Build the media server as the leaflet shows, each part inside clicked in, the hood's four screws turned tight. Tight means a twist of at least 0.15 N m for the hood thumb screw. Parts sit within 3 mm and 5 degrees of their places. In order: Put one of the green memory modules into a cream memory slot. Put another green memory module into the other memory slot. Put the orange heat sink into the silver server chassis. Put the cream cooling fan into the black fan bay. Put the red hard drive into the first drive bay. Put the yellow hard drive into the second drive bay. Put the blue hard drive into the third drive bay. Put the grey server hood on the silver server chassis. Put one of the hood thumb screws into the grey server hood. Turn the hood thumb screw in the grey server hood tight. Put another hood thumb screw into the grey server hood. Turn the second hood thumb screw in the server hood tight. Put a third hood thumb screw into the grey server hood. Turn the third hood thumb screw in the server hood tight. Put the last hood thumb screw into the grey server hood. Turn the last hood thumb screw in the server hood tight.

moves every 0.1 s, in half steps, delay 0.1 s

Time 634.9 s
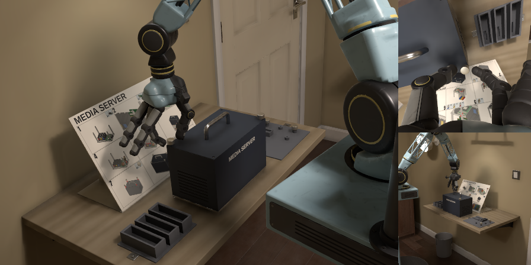C528 R468649532500600500416500445032t500471676i530624657m500527678r470625657e544497507

R500500500500402500500
R500500502500402500500
R500500502500402500500
R500500500500404502500e535528547
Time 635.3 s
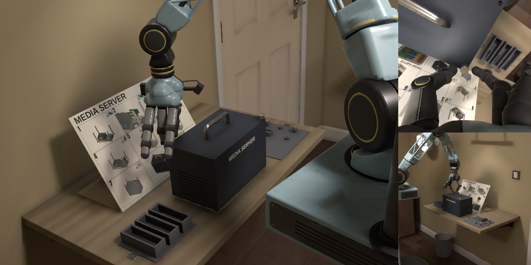C528 R468649533500600500486500401032t500471676i530624657m500527678r470625657e551501515

R498500500500404502500
R500500502500406500500
R498500500500406500500
R498500498500406500500
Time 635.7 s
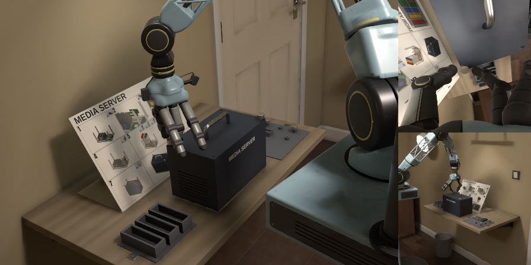C528 R468649533500600500556500417032t500471676i530624657m500527678r470625657e558507525

R500500500500424500500
R500500500500462502500
hold
hold
